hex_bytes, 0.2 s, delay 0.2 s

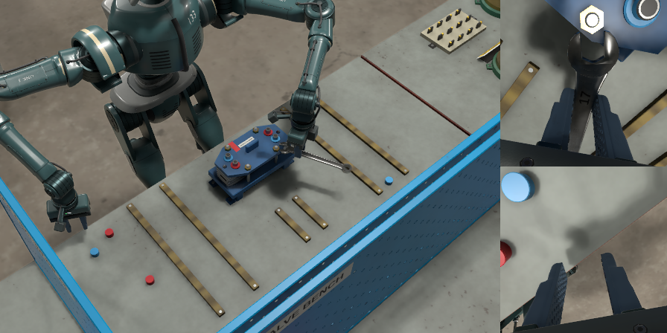R -509 1511 935, 0 100 0, -97 0 -23, 35. L 143 1413 1137, 1 100 0, 40 0 92, 20. Base. Camera 2364, 0 80 61, 100 0 0

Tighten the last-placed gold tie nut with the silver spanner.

800800800800800800AE08367EF801800800800FFF800800800
